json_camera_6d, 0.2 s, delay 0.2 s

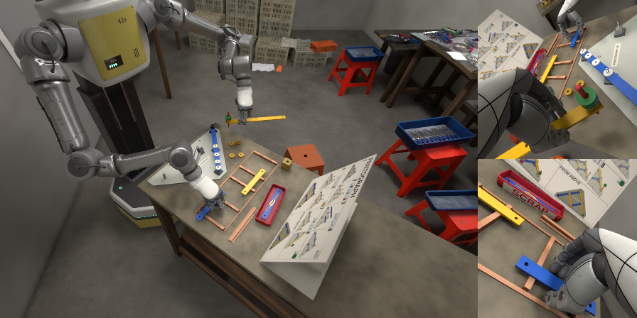R -98 165 920, -2 66 75, 81 45 -38, 29, tips 15 28 134, 25 73 136, 7 73 135, -11 44 71. L 11 -178 1109, -3 66 75, -16 -74 65, 16, tips 16 -32 134, 25 -65 135, 7 -65 136, -11 -47 61. Base. Camera 822, 3 -66 -75
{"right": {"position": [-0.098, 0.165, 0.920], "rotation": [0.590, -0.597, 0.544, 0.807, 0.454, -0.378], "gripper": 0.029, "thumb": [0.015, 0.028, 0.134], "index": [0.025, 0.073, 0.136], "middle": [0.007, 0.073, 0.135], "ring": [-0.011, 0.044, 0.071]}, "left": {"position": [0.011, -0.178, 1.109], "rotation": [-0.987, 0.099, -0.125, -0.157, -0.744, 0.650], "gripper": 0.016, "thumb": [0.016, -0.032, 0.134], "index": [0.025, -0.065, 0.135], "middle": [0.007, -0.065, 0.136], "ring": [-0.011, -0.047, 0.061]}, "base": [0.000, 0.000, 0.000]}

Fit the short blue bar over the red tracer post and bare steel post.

{"right": {"position": [-0.098, 0.165, 0.920], "rotation": [0.590, -0.597, 0.544, 0.807, 0.454, -0.378], "gripper": 0.018, "thumb": [0.016, 0.033, 0.134], "index": [0.025, 0.067, 0.136], "middle": [0.007, 0.068, 0.135], "ring": [-0.011, 0.044, 0.071]}, "left": {"position": [0.011, -0.178, 1.108], "rotation": [-0.987, 0.099, -0.125, -0.157, -0.744, 0.649], "gripper": 0.002, "thumb": [0.014, -0.048, 0.130], "index": [0.024, -0.057, 0.132], "middle": [0.006, -0.058, 0.133], "ring": [-0.011, -0.047, 0.061]}, "base": [0.000, 0.000, 0.000]}
